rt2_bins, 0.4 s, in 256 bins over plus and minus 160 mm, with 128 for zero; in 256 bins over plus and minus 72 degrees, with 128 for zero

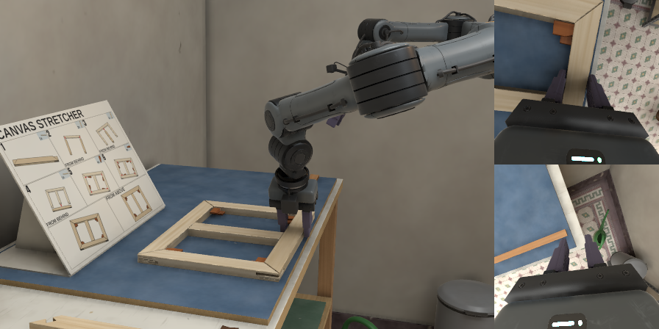R 577 -210 182, 42 4 -90, 9 -100 0, 32. L 436 308 31, 10 -37 -93, -96 -26 0, 41. Base. Camera -83 1345 460, 51 -82 -24, -85 -53 1

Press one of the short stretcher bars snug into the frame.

0 128 128 128 128 128 128 168 128 128 128 128 128 128 93 128 128 128
